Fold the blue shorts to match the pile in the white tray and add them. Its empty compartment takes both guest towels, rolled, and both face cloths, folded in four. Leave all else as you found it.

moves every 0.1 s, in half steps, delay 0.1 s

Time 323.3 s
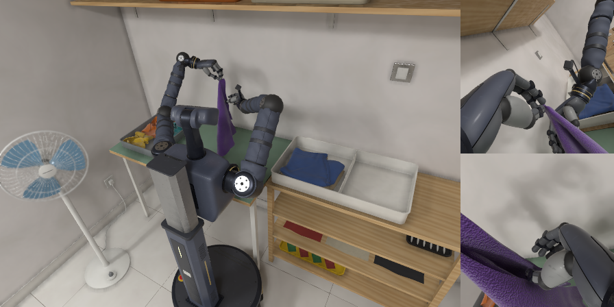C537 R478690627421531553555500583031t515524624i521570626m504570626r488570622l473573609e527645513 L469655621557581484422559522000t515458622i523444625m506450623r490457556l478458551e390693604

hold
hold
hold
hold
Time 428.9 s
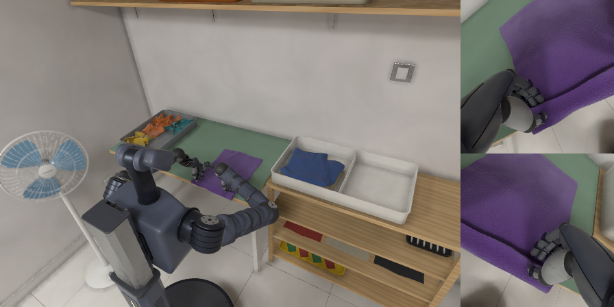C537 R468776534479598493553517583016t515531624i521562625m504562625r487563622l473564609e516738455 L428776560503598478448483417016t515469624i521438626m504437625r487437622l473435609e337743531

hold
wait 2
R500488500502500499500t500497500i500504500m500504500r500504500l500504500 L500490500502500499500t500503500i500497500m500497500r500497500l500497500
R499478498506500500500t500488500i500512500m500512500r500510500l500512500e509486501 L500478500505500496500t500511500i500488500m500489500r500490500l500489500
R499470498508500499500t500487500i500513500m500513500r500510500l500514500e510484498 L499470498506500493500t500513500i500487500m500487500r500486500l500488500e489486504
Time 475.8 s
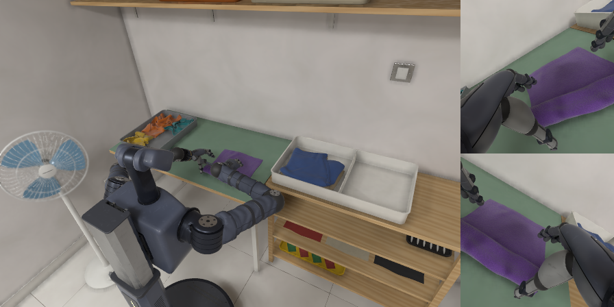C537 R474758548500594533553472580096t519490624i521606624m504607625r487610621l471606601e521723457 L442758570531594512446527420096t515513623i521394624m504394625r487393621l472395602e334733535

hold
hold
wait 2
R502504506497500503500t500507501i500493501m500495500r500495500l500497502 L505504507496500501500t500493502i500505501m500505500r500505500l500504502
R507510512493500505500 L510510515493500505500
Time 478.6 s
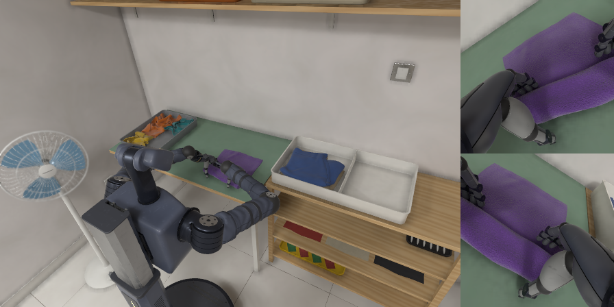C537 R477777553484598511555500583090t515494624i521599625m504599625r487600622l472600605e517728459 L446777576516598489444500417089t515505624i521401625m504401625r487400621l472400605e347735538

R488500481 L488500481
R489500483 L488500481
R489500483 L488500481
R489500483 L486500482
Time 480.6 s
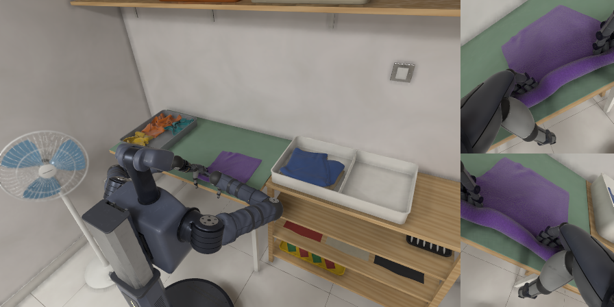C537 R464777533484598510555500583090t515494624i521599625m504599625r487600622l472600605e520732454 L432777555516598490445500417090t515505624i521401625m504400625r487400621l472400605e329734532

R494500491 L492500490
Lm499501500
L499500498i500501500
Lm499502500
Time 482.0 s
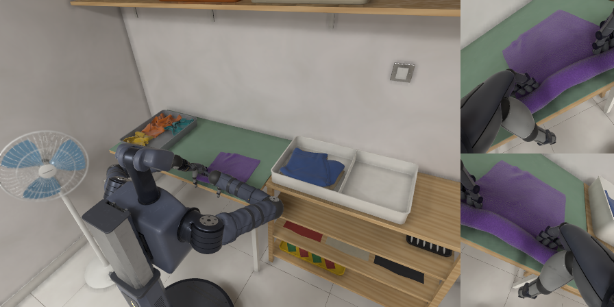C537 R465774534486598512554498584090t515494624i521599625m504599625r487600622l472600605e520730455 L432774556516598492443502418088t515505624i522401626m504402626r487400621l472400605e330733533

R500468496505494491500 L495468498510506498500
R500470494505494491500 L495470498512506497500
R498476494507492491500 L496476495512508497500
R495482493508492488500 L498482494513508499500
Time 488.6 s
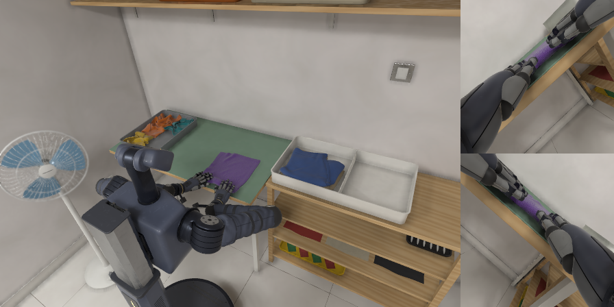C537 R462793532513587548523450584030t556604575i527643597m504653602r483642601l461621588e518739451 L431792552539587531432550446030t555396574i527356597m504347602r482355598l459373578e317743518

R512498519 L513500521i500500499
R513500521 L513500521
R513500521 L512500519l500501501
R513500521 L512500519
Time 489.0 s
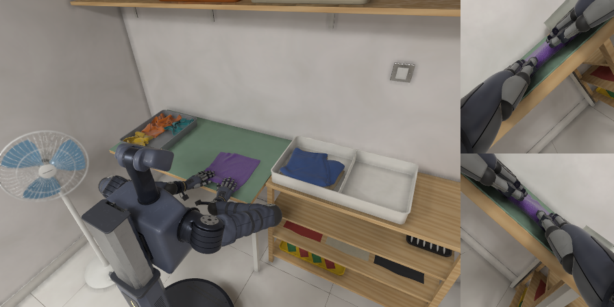C537 R465792537513587548523450584030t556604575i527643597m504653602r483642601l461621588e519738452 L434792556539587531432550446030t555396574i527356596m504347602r482355598l460377585e320744520

R512500519r500499500 L512500519
R512500519r500503496e500492506 L512500519i500501501
R513498521l499503496e499490509 L512500519
R511500522r499505494l499502497e499494507 L512500519
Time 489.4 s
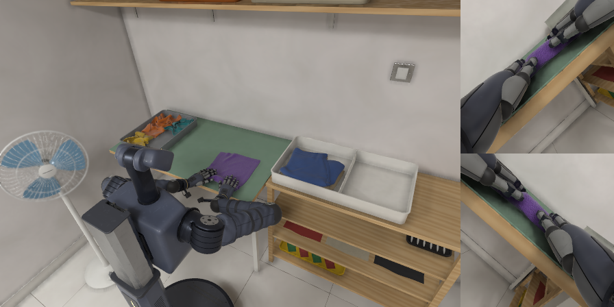C537 R467792541513587548523450584030t556604575i527643597m504653602r483641603l461621588e518737453 L437793560539587531432550446029t555396574i527356596m504347602r482355598l460377585e323744522

R513500521e498496505 L513498521
R512498519e500494504 L513498521
R513498521r500499500e500494504 L512498519
R513500521e498496505 L510502520
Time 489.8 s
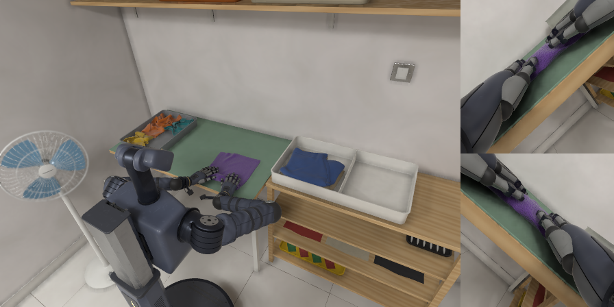C537 R470792546513587548523450584030t556604575i527643597m504653602r483642602l460621588e518735454 L440792565539587531432550446029t556396574i527357596m504347602r482355598l460377585e327745524

R513500521r500503496e498496505 L510502520
R512502519e498496505 L512500519
R512502519t499500500e498496505 L512500519
R512500519e498496505 L513500521
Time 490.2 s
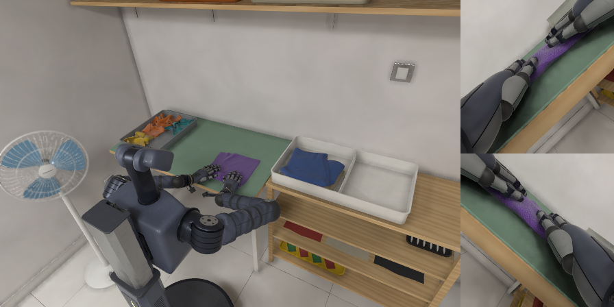C537 R473792550513587548523450584030t556604574i527643597m504653602r483641602l460621588e518734455 L442792569539587531432550446029t556396574i527357596m504347602r482355598l460377585e330745526

R513498521e496496506 L513500521t500500501
R513498521e496496506 L513498521
R513500521e496496506 L512498519
R513500521e496498506 L510502520t498499500
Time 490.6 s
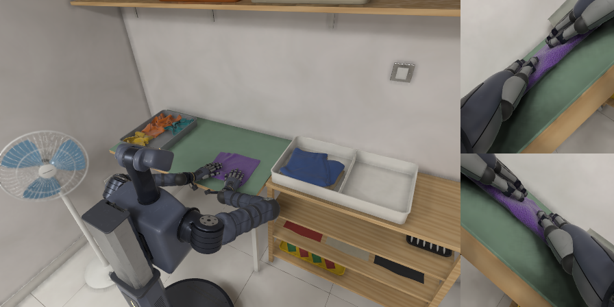C537 R476792555513587548523450584030t555604574i527643597m504653602r483642602l460621588e517733457 L445792573539587531432550446030t557397574i527357597m504347602r482355598l460377585e333745528

R513498521e496498506 L510502520t496499500
R513500521e496496506 L513502521t496499501
R513500521e495496509 L513500521t499500501
R513502521e494498507 L513500521t501501501
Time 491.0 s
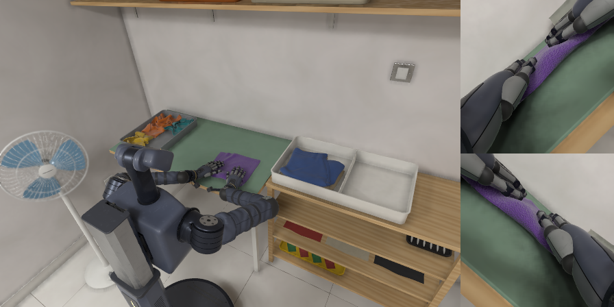C537 R478792559513587548523450584030t555604574i527643597m504653602r483642602l460621588e516733458 L447792577539586531432550446029t554395575i527357597m504347602r482355598l460377585e335745529

R513502521e494498507 L513502521t501501500
R511502517e496498506 L512502519t502501500
R510504513500500500500t500500501e496500506 L508504514t501500500
R506504509 L504502509
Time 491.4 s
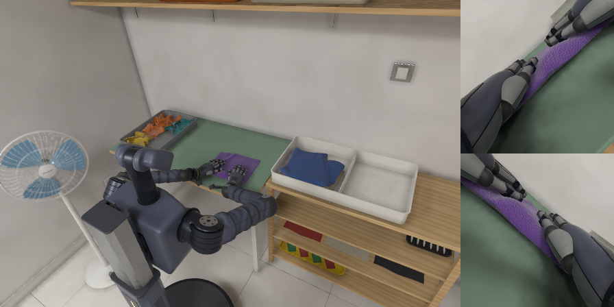C537 R481792563513587548523450584029t555604574i527643597m504653602r483642602l460621588e515732460 L450792581539587531432550446030t557397574i527357597m504347602r482355598l460377585e339744531

hold
Lt498499500
Rt501499500
Lt499500500
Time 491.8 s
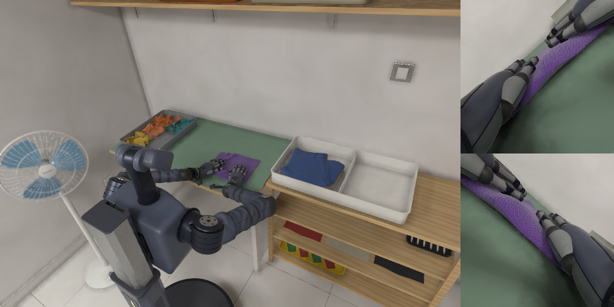C537 R481792563513587548523450584030t556604574i527643597m504653602r483642602l460621588e515732460 L450792582539586531432550446030t557396574i527357597m504347602r482355598l460377585e339744531

Rt500500501 Lt498500501
hold
R499502503
Lt499500500
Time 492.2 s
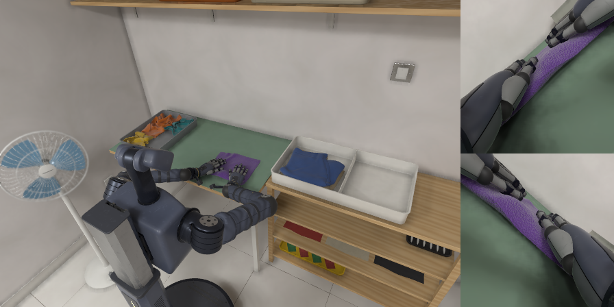C537 R481792563513587548523450584030t556604575i527643597m504653602r483642602l460621588e515732460 L450792582539587531432550446029t556396574i527357597m504347602r482355598l460377585e339744531

hold
Rt500500499
hold
L503502501t500500501
R504500505t501500500 L504502505
R506500509 L506502509
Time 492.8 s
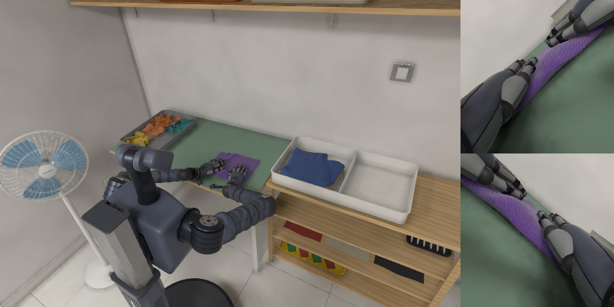C537 R481792564513587548523450584030t555604574i527643597m504653602r483642602l460621588e515732460 L450792582539587531432550446029t556396574i527357597m504347602r482355598l460377585e339744532

R509500516 L508500514
R512500519 L512502519t500500501
R512500519 L513502521
R514500518t499500501 L512500519t499500500
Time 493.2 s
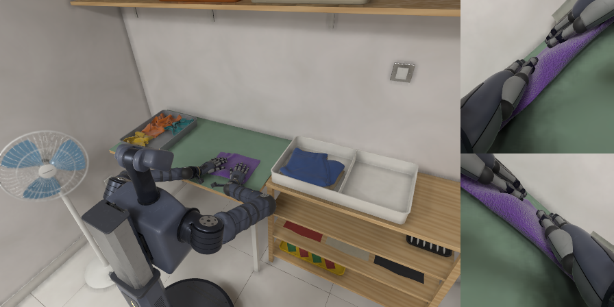C537 R483792567513587548522450584030t556604574i527643597m504653602r483642602l460621588e514732461 L452792585539587531432550446030t556397575i527357597m504347602r482355598l460377585e342744532

R514500518 L512500519t498499500
R512500519 L512500519
R512500519 L512502519
R512498519t500499500e492492512 L513502521t500501500
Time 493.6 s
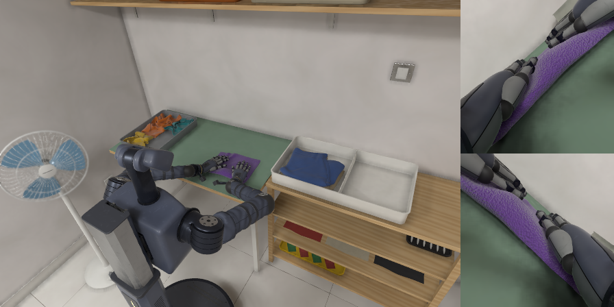C537 R486792571513587548523450584030t556604575i527643597m504653602r483642602l460621587e512732463 L454792589539587531432550446029t556396575i527357597m504347602r482355598l460377585e346743534

R512498519t500500499 L513500521t501500500
R513500521t499500500 L512500519t500501500
R512502519 L512500519t500499500
R511502517 L512500519
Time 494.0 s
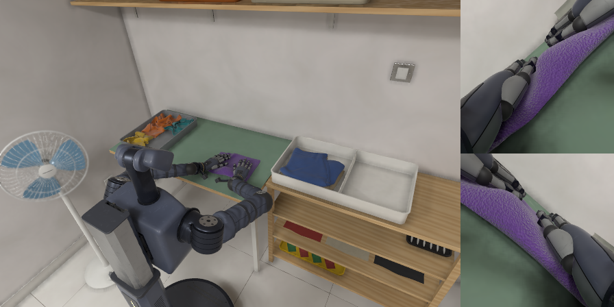C537 R488791575513587548523450584030t555604574i527643597m504653602r483642602l460621587e510731465 L457791593539586531432550446030t556397574i527357597m504347602r482355598l460377585e350742536

R510502513 L510502513
R506502510 L506502510
Rt500500499
Rt499501499l500503496
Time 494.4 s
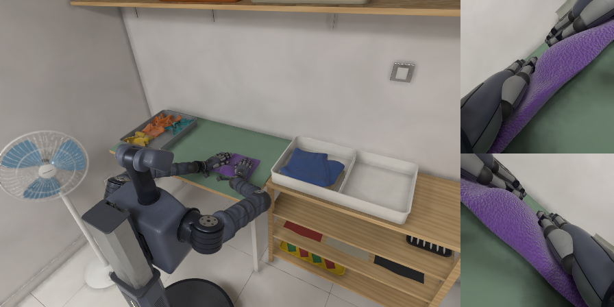C537 R490791577513587548523450584030t555604575i527643597m504653602r483642602l460622587e509731466 L458792596539587531432550446029t556396574i527357597m504347602r482355598l460377585e352741537

hold
Rt498501500
Rt497501500l499501498
R501498502 L501500502
R501488502 L501488502499498503500t499500501
R501476502t499500501l500503497 L501476502
R500466500498502501500 L500464500
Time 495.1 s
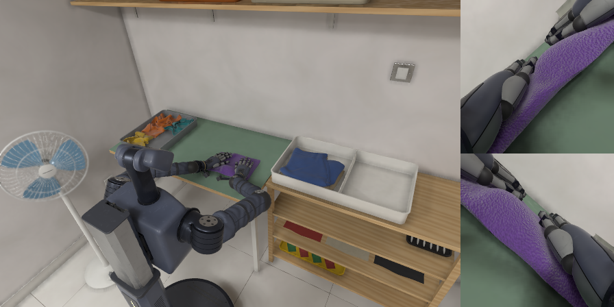C537 R490790578513587548522450584029t552605574i527643597m504653602r483642601l460621587e510729466 L458790596538587531432549445029t556396575i527357597m504347602r482355598l460377585e352739538

R499458498t502499501e513462506 L499458498498500501500t501500500e494460517
R496460495497500499500t503499500e512464504 L498460494496500501500
R494468490496500500500t503499500l500499500e513472499 L494468490t499500499
R487474477e518480491 L487472477499500503500t497499500
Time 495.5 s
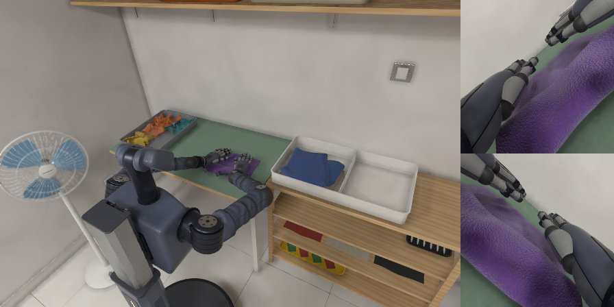C537 R489782577513587547523451584029t553604575i527643597m504653602r483642601l460624584e512724466 L458783595537588530432548444030t557397575i527357597m504347602r482355598l460377585e350733540

R480476467l500499501e521484487 L480474467t496498500
R477478460e522488485 L477478460t494497500
R473484455498500501500e521490483 L474484457498500501500t499500500
R474490457e517494484 L475490458t504502500
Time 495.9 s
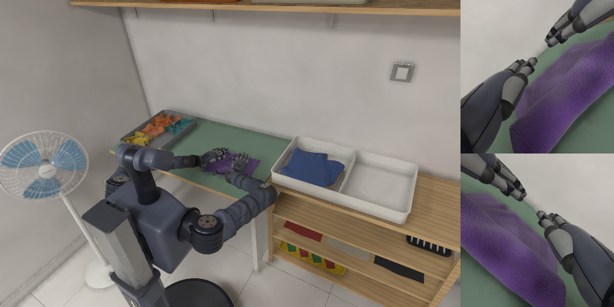C537 R485777569513588546523452585030t555604575i527643597m504653602r483642601l460623585e517720463 L453777588536588530432547444028t553395574i527357597m504347602r482355598l460377585e342730539

R475496460e513498488 L477496460t505502500
R477500464 L477500460t500499500
R477502464 L476502462t498499500
R478504461 L478504461t498499500
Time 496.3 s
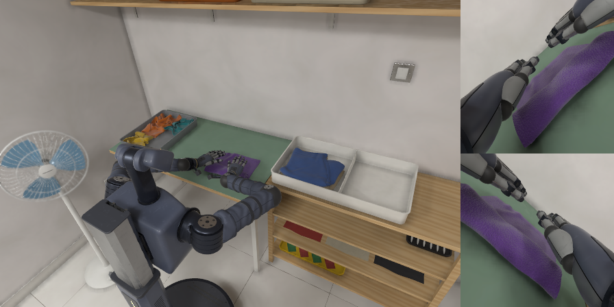C537 R480776562513588546524453585030t555604575i527643597m504653602r483642601l460623585e519720461 L449776580536588530432547444030t557397574i527357597m504347602r482355598l460377585e337730537

R478506461 L478504461t497499500
R481506469e504504494 L483504468t499500500
R487504479e503500497 L487506479t501501500
R494502490e502498499 L494504490t502501500
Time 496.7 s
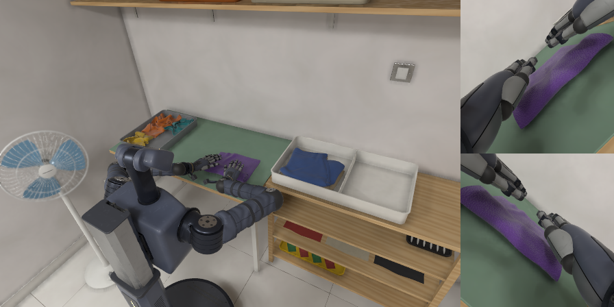C537 R475777554513588546524453585030t555604575i527643597m504653602r483642601l460623585e520722458 L444777572536588530432547444029t554396574i527357597m504347602r482355598l460377585e331731534

Lt501500500
hold
hold
R501496502499500503500 L501496502498498501500
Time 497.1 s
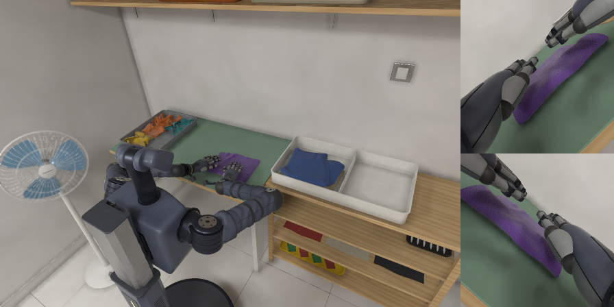C537 R475777553513588545524453585030t555604575i527643597m504653602r483642601l460623585e521722458 L443777571536588529432547444029t556396574i527357597m504347602r482355598l460377585e330731534

R501492504495502504500 L501494504494496502500t501500500
R506490504493506505500 L503490507493494503500
R506488504494508507500 L504488509493492503500
R504486505495508509500 L504486511491490504500t499500500
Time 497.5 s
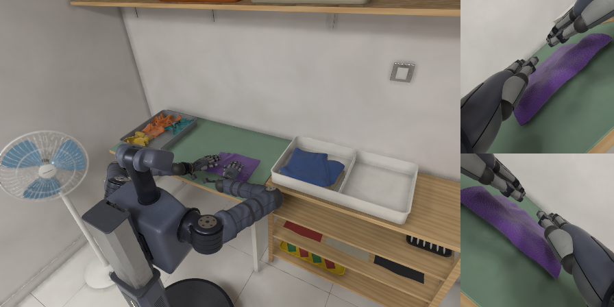C537 R475776553512590543526456586030t555604575i527643597m504653602r483642601l460623585e521720459 L444776572534590527433544440030t557396574i527357597m504347602r482355598l460377585e331730535

R505486507492506507500 L506486509490490502500t498499500
R505486507492506507500 L506486509490490502500t498499500
R505486507492508507500 L504486509491490504500t500499500
R504486505494508507500 L504486511491490504500t499500500
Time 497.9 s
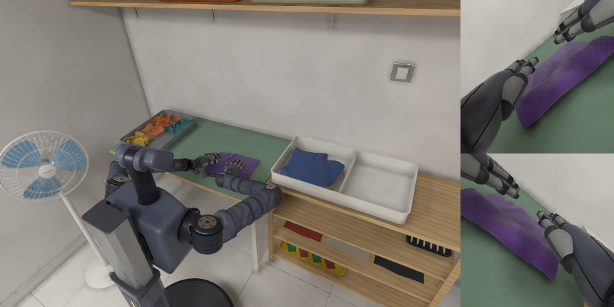C537 R476773554508592538533462586030t555604575i527643597m504653602r483642601l460623585e520718460 L444773574531592523437538433029t556396574i527357597m504347602r482355598l460377585e334728537

R504484505494508507500 L504486511490490502500t501501500
R507486506493508509500 L504486509490490502500t499500500
R507486506493506509500 L504486509491492504500
R505486507494506507500 L504486511491492504500
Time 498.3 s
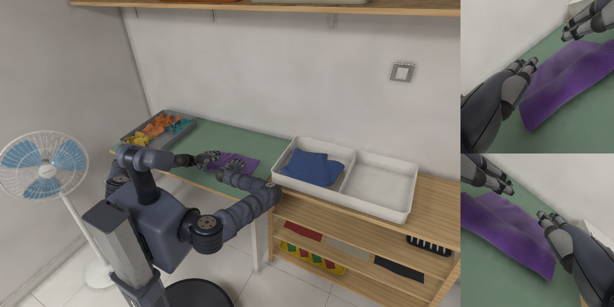C537 R477770555504595532542470586030t555604575i527643597m504653602r483642601l460623585e520716461 L445770576527595518442531425029t556396574i527357597m504347602r482355598l460377585e338726539

R506486504494508507500e495484509 L504486509491490504500
R504486505492508507500 L504486509491490504500
R506486504492506507500 L504486509492490501500t501500500
R504488505496506506500 L503488507494492500500
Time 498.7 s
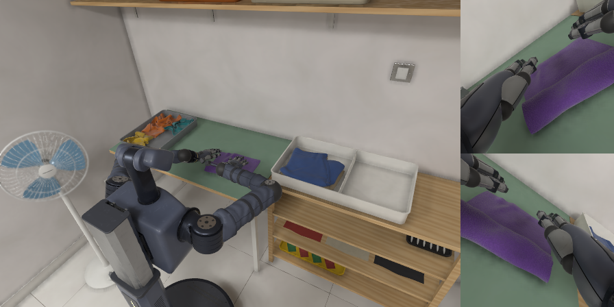C537 R478767556500596527548476585030t555604575i527643597m504653602r483642601l460623585e519713462 L446767578523596513446523419029t555396574i527357597m504347602r482355598l460377585e341724541

R503492503497504503500 L504492505494496502500
hold
L500498500
R500500500
